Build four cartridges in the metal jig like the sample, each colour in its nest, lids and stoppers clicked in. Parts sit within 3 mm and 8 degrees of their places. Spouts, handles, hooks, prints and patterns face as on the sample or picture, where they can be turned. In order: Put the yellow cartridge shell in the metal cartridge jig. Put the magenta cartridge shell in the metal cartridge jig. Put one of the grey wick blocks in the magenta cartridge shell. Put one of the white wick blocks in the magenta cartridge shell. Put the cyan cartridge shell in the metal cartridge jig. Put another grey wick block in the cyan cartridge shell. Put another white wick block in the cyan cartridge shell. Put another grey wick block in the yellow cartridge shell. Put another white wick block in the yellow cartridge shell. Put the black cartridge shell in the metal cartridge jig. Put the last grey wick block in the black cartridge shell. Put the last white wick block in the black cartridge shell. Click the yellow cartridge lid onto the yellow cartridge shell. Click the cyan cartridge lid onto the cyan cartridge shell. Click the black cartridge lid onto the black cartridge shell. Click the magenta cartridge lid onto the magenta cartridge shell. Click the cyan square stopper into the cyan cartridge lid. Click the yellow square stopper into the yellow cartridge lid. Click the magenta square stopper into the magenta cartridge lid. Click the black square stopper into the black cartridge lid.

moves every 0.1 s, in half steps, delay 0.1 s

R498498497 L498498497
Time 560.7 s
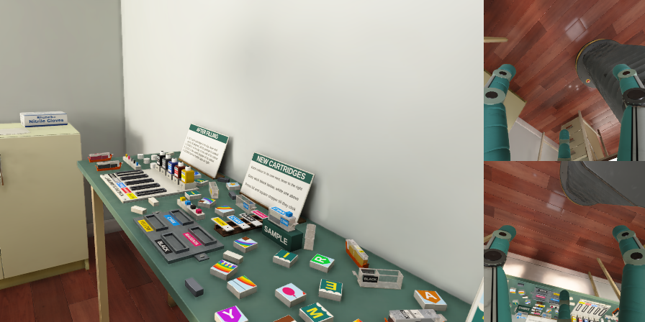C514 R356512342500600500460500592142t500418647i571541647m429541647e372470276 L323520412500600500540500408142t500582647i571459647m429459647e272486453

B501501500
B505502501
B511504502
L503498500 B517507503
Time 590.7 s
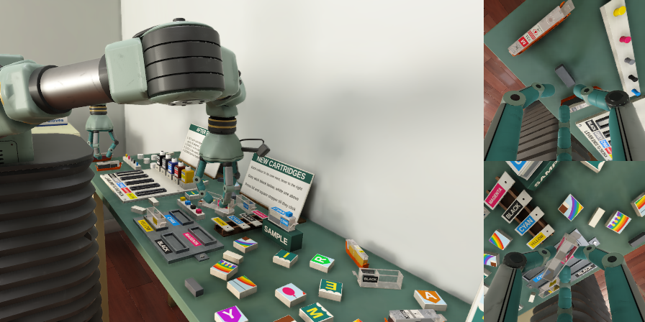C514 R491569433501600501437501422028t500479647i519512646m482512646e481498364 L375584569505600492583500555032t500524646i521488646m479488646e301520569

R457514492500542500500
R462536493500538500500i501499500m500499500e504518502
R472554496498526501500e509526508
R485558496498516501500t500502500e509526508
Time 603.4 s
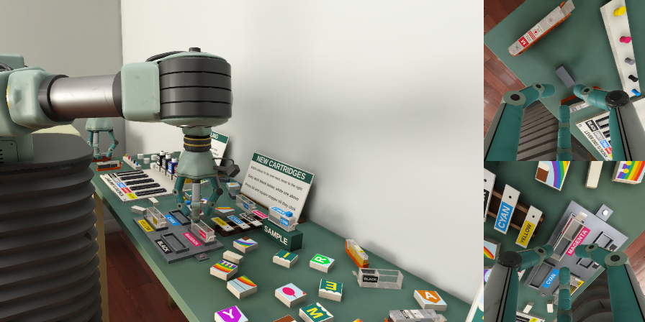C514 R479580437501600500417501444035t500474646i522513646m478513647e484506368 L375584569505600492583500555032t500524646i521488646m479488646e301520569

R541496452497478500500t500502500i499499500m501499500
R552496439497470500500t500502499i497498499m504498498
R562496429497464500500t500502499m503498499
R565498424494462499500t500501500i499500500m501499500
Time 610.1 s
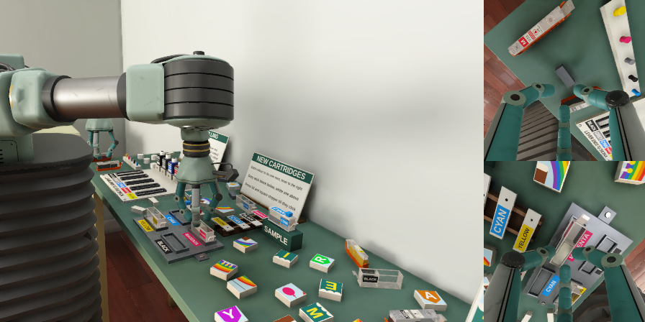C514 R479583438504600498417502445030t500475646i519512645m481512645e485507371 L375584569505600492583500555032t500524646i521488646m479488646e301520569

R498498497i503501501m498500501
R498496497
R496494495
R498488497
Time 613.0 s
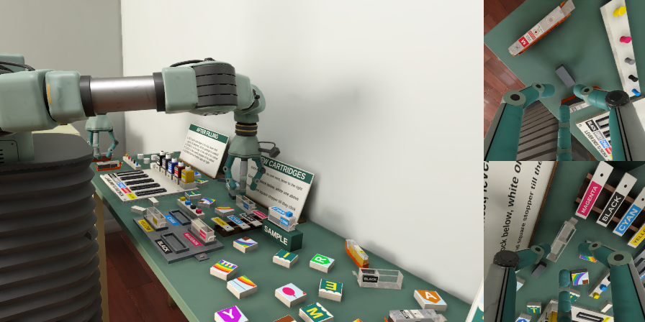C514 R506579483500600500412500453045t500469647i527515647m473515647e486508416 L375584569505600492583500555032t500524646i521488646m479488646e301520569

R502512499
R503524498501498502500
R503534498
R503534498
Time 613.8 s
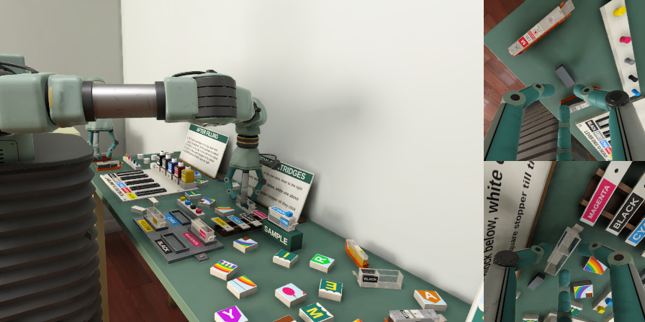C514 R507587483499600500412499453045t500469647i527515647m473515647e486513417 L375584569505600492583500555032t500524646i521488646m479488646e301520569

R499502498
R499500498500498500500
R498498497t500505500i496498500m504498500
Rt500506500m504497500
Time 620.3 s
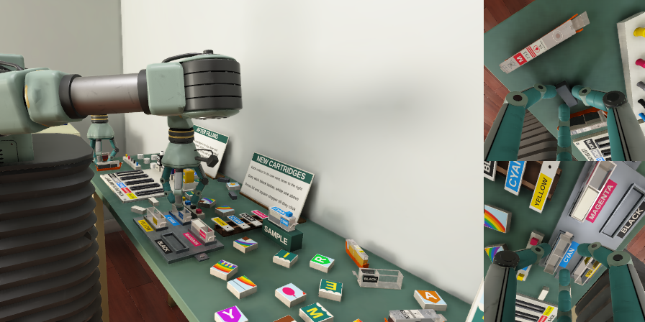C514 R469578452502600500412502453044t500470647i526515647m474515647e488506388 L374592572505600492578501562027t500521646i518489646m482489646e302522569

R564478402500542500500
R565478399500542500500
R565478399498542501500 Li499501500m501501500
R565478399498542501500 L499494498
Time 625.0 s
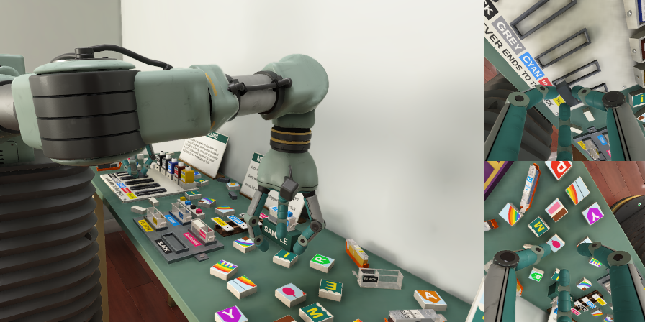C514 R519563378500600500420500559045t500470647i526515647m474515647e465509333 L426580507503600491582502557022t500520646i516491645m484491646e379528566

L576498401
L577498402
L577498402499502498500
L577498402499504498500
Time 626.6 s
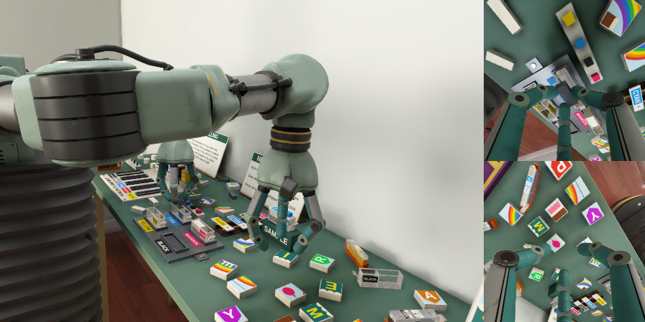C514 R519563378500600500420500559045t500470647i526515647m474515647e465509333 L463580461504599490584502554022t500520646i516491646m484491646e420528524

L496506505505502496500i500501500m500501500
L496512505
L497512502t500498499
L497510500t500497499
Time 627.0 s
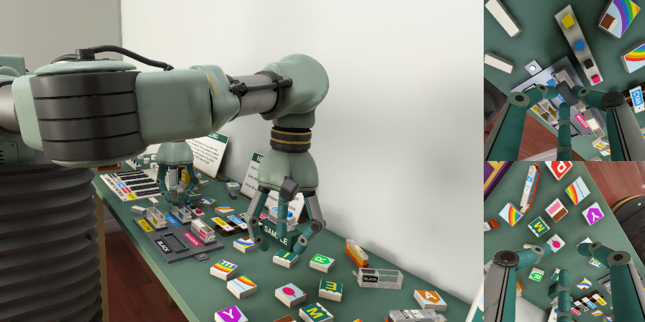C514 R519563378500600500420500559045t500470647i526515647m474515647e465509333 L463581461505600492584500554022t500520646i516491646m484491646e420528524

Lt500498499
Lt500499500i500501500m500501500
Lt500501500i501500500m499500500
Lt500502500i502499500m498499500
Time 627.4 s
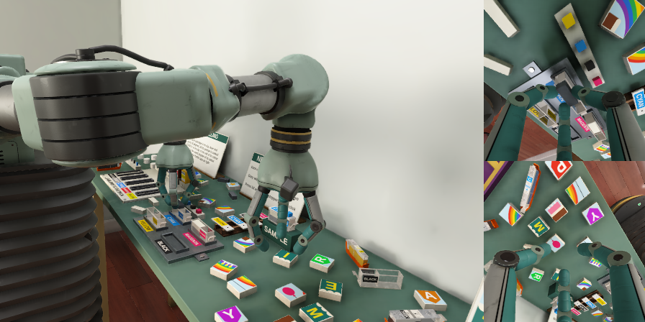C514 R519563378500600500420500559045t500470647i526515647m474515647e465509333 L463583461505600492584500554022t500520646i516491646m484491646e420529524

Lt500504500i504498500m496498500
Lt500504500i505497500m495497500
Lm495497500
hold
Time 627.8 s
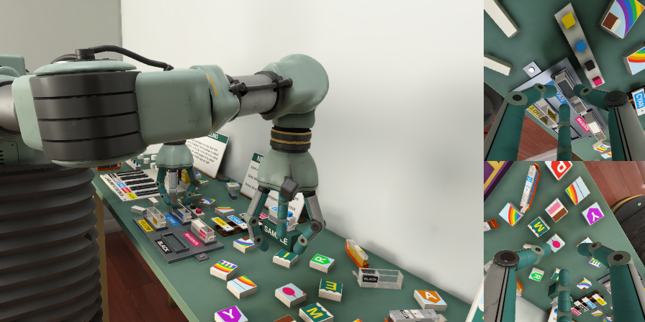C514 R519563378500600500420500559045t500470647i526515647m474515647e465509333 L463583461505600492584500554030t500524647i519489646m481489646e420529524

Lt500501500i502499501
L497496500
L496494501e500508497
L494490499
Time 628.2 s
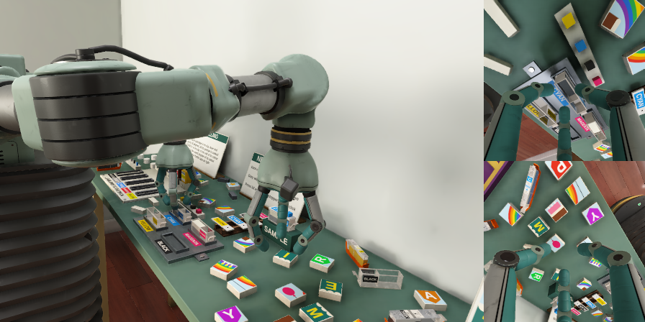C514 R519563378500600500420500559045t500470647i526515647m474515647e465509333 L463583461505600492584500554036t500526647i522487647m478487646e420529524

L494486499
L497480500
L498478501
L498482501
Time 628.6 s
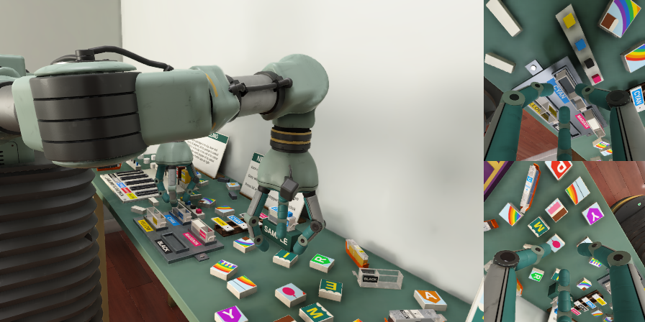C514 R519563378500600500420500560045t500470647i526515647m474515647e465510333 L463581461505600492584500554036t500526647i523487647m478487646e420529524

hold
hold
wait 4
L497498502
hold
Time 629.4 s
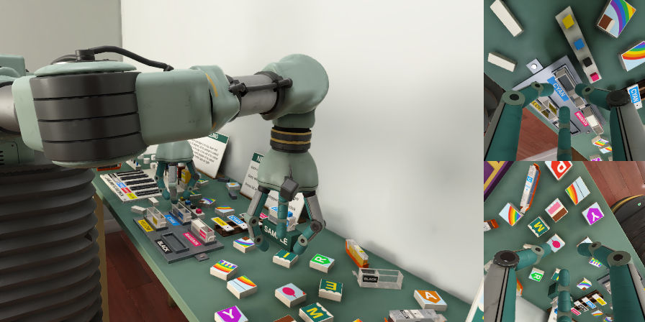C514 R519563378500600500420500559045t500470647i526515647m474515647e465510333 L463579461505600492584500554036t500526647i523487647m478487646e420527524

hold
hold
L497474500t500502500i501499500m499499500
L496452505
L492430523500492500500t500501500
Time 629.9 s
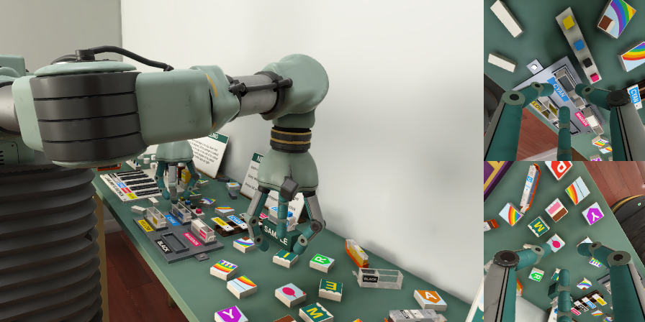C514 R519563378500600500420500559045t500470647i526515647m474515647e465510333 L463579461505600492584500554036t500526647i523487647m477487646e420527524

L486430551500482500500
L480450580500470500500
L475474601500462500500
L472494613501456502500
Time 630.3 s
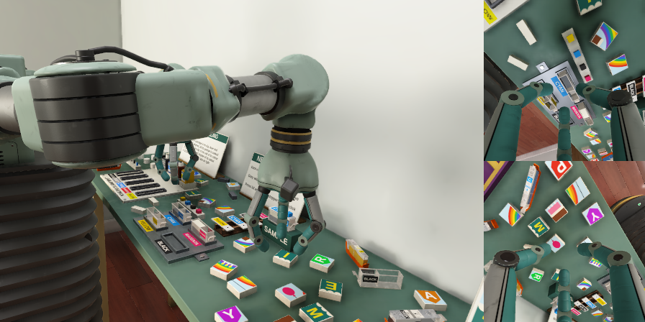C514 R519563378500600500420500560045t500470647i526515647m474515647e465510333 L461567469506600493579500561039t500528647i524486647m477486646e417519530

L472498616501456502500
L473498615501456502500
L473498615500456500500
L473498615498456501500
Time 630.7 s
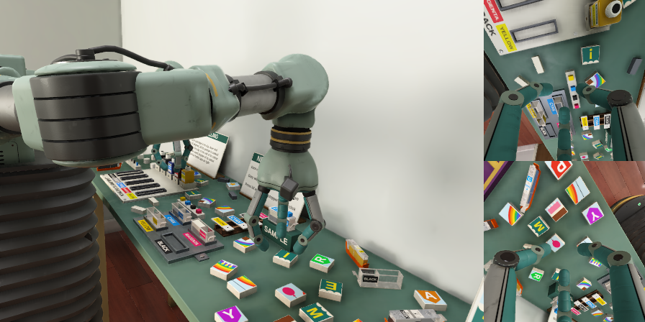C514 R519563378500600500420500559045t500470647i526515647m474515647e465510333 L456567492507600495557500582039t500528647i524486647m477486646e404520548

L472498616500456503500e436512558
Re502498503 L472498616500456503500
L473498615501456502500
L472502616501456502500
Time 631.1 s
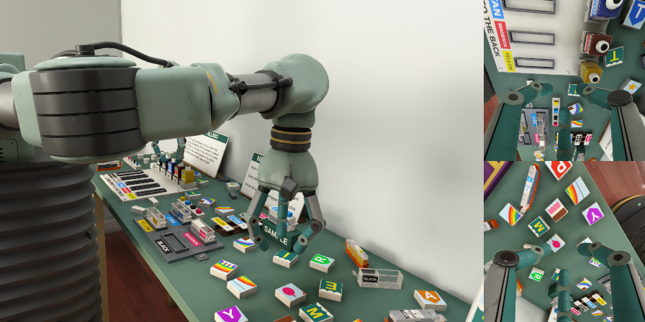C514 R519563378500600500420500559045t500470647i526515647m474515647e465508333 L452566510507600496535501594039t500528647i524486647m477486646e395521557

L473494615501456502500
L473494615500456500500
L472498613500456500500
L472500613500456500500
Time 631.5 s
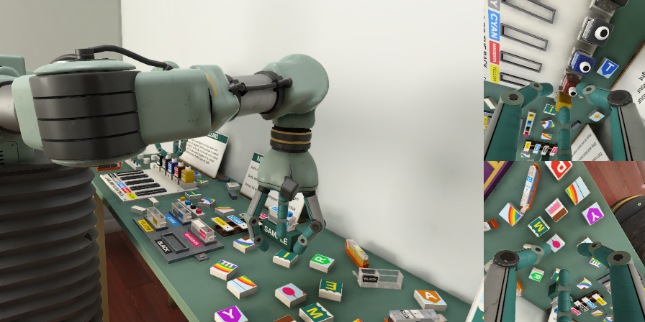C514 R519563378500600500420500559045t500470647i526515647m474515647e465509333 L448567531507600498508501600039t500528647i524486647m477486646e383522565

L472500616501456502500
L472498616501456502500
L473498615500456500500
L473498615500456500500
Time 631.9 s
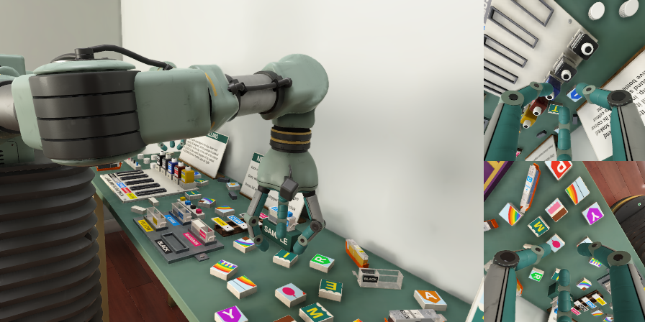C514 R519563378500600500420500559045t500470647i526515647m474515647e465509333 L443567552507600500480502598039t500528647i524486647m477486646e372522570

L473498615500456500500
L472498616500456500500
L473498615500456500500
L473498615500456500500
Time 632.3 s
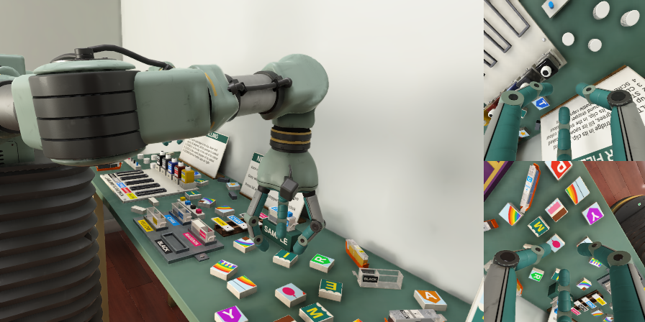C514 R519563378500600500420500559045t500470647i526515647m474515647e465510333 L439567573506600501454502589039t500528647i524486647m477486646e365521572

L473496615500456500500
L472498616500456500500
L473498615500456500500
L473500615500456500500
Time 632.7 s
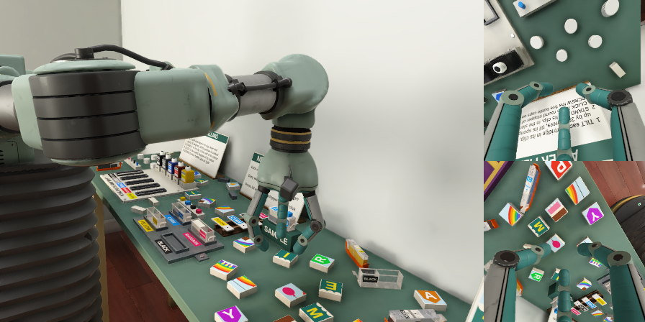C514 R519563378500600500420500560045t500470647i526515647m474515647e465510333 L435567594506600502431503573039t500528647i524486647m477486646e364519573

L475502611500458500500
L476520595500462500500
L481542574500470500500
L486558545501482502500
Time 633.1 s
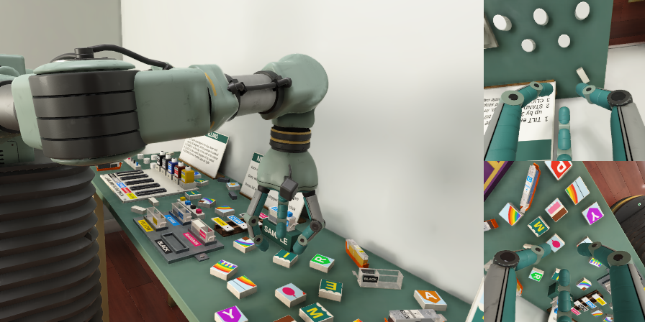C514 R519563378500600500420500559045t500470647i526515647m474515647e465510333 L430568614505600502415503552039t500528647i524486647m477486646e371517570

L491564522503490500500
L495560506
L496550501
L496530498
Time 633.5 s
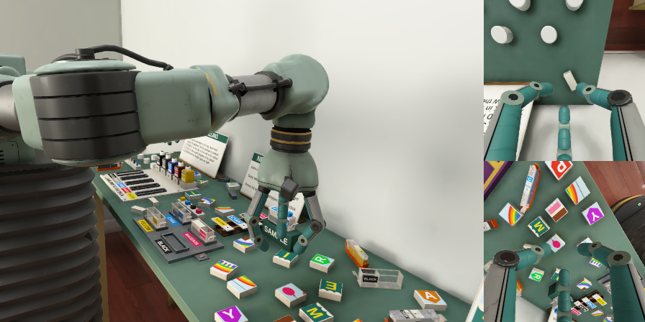C514 R519563378500600500420500559045t500470647i526515647m474515647e465510333 L429581621504600503410502544039t500528647i524486647m477486646e377523567

L498514497
hold
hold
hold
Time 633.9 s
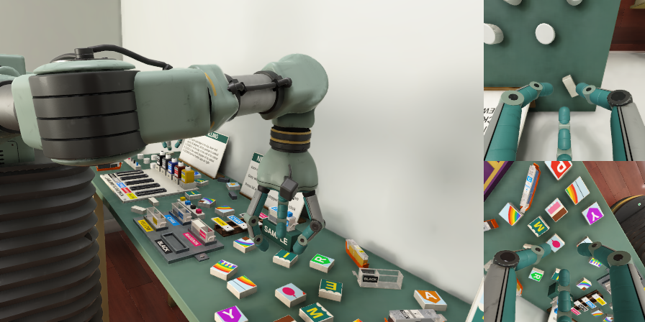C514 R519563378500600500420500559045t500470647i526515647m474515647e465510333 L429584621504600504410502544039t500528647i524486647m477486646e378524567

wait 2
L494496495
hold
L494498495
hold
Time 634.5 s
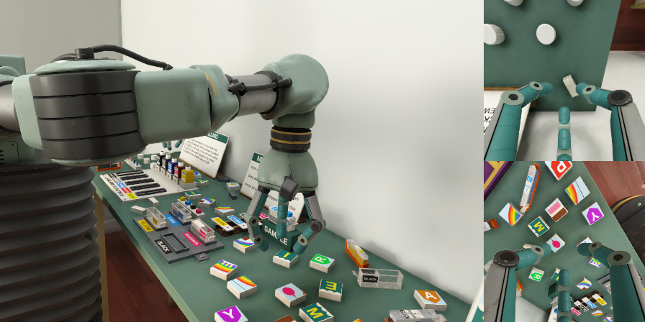C514 R519563378500600500420500559045t500470647i526515647m474515647e465510333 L429583620504600504410502544039t500528647i524486647m477486646e376524568

hold
hold
L498506501503504500500
L498514504507506500500
L499524508512508499500
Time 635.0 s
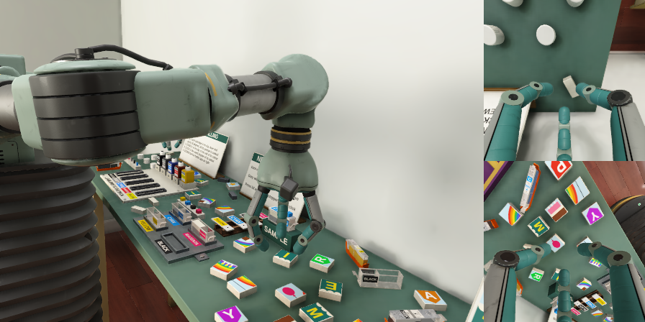C514 R519563378500600500420500559045t500470647i526515647m474515647e465510333 L429584620504600504411502545039t500528647i524486647m477486646e376525568

L496528511512508499500
L496528508509506498500
L495526504504504499500
L497518500
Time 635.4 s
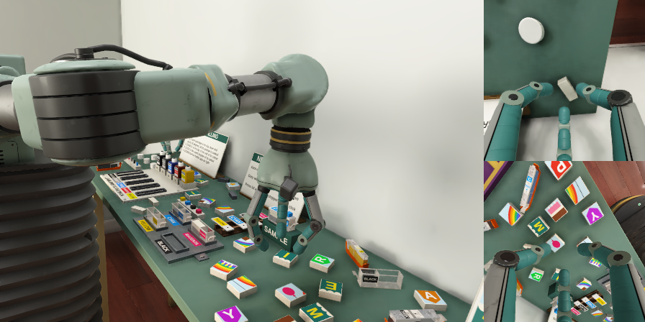C514 R519563378500600500420500559045t500470647i526515647m474515647e465510333 L429589623505599510413499549039t500528647i524486647m477486646e374528568

L499510498
hold
hold
Li501499500
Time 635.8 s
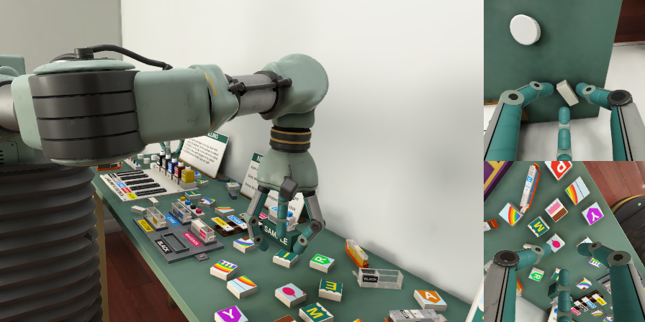C514 R519563378500600500420500559045t500470647i526515647m474515647e465510333 L429591623505599511413499550038t500528647i523487646m477486646e375529568

Lt500495500i497501500m503502500
Li496502500m504502500
Lt500495500m504502500
Lt500496500i496502500m504502500
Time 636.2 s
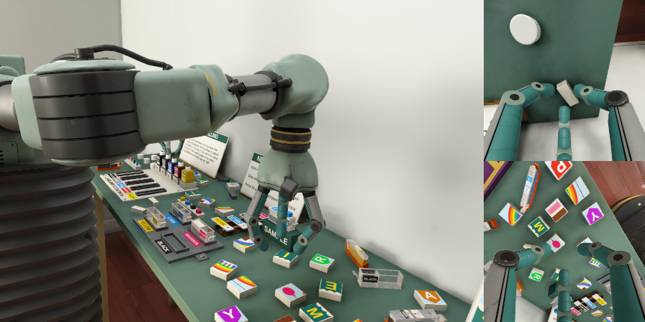C514 R519563378500600500420500559045t500470647i526515647m474515647e465510333 L429591623505599511413499550032t500523647i521488646m479488646e375530568

Lt500498500i499500500m501501500
Lt500496499i496502499m504502499
L496496498m504502499
L496484498t500497499
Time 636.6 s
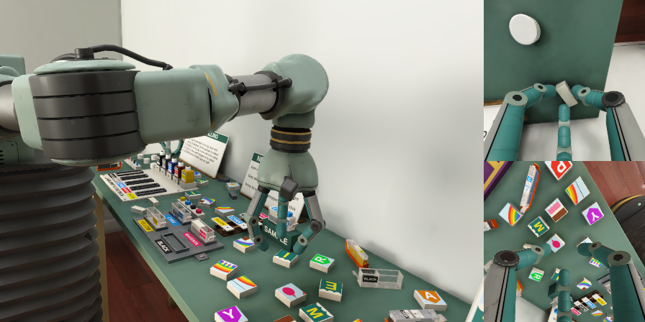C514 R519563378500600500420500559045t500470647i526515647m474515647e465510333 L429592623505599511413499550025t500520646i518490646m482489646e375530568

L496468498t500497499i497502499m503502499
L496452498
L496450498t500497499m502502499
L498464497
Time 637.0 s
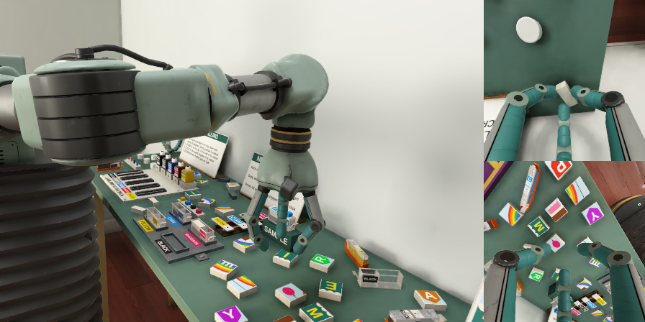C514 R519563378500600500420500559045t500470647i526515647m474515647e465510333 L429586623505599511413499550023t500519646i517490646m483490646e374527569

L498482497
hold
hold
hold
hold
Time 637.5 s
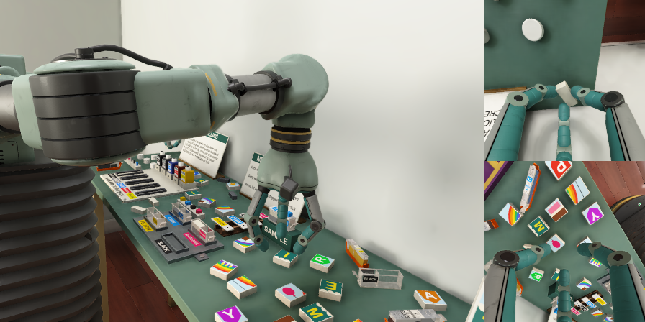C514 R519563378500600500420500560045t500470647i526515647m474515647e465510333 L429583623505599511413499550023t500519646i517490646m483490646e373525569

L496476498
L496450495
L499422486500504500500
L503414470500510500500
L509430438500522500500
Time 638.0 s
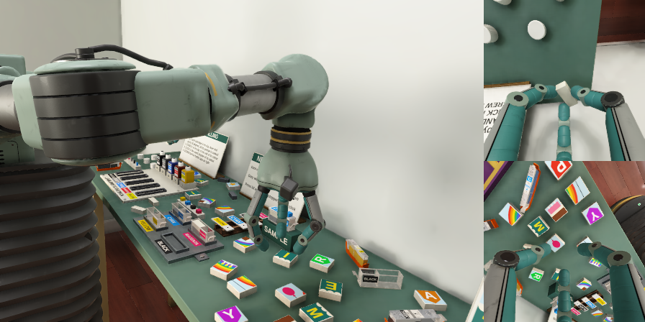C514 R519563378500600500420500559045t500470647i526515647m474515647e465510333 L429576622505599511414499550023t500519646i517490646m483490646e372521570

L516454408500534500500
L519480386499542498500
L521492377499544498500
L524498375499544498500e485520504
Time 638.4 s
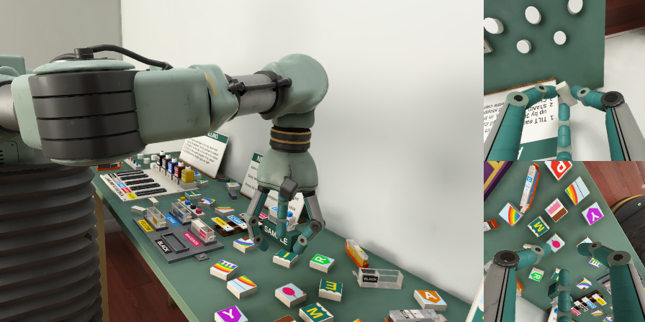C514 R519563378500600500420500560045t500470647i526515647m474515647e465510333 L432567608507599510424499565023t500519646i517490646m483490646e364518573

L525500374500544500500
L524498375499544498500
L522498376499546498500
L522496376499546498500
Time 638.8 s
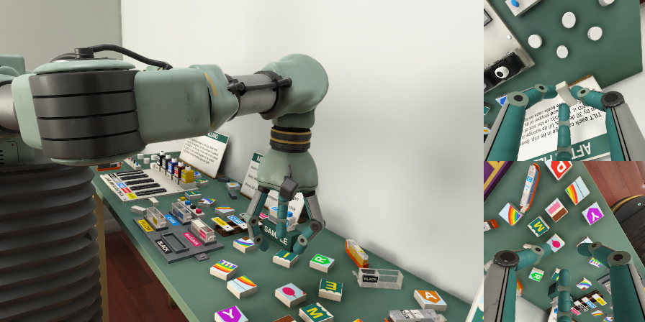C514 R519563378500600500420500559045t500470647i526515647m474515647e465509333 L437567585510599508445499583023t500519646i517490646m483490646e362521573

L523498378500546500500
L525498376500544500500
L523498378499544498500
L525498376497546500500
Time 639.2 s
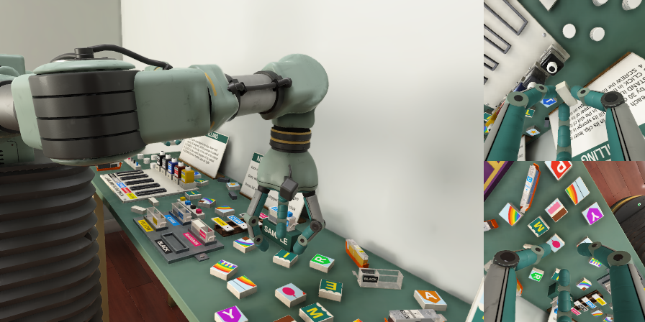C514 R519563378500600500420500559045t500470647i526515647m474515647e465509333 L442567563513599505470499595023t500519646i517490646m483490646e366521572

L523498378497546500500
L523498378499546498500
L523498378499544498500
L523498378499544498500
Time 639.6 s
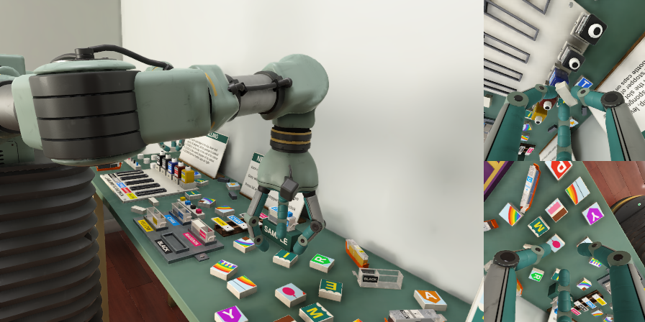C514 R519563378500600500420500559045t500470647i526515647m474515647e465509333 L446567541514599501499499600023t500519646i517490646m483490646e375522568

L523498378500544500500
L523498378499544498500
L523496378499546498500
L523496378499546498500t500497499i499503500m501503499
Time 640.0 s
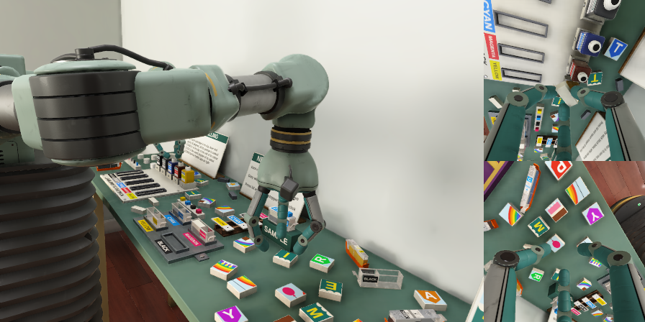C514 R519563378500600500420500559045t500470647i526515647m474515647e465509333 L451567518514599497526499597023t500519646i517490646m483490646e388522562

L523496378499546498500
L523498378499544498500
L523498378499544498500
L523498378499544498500e573502418
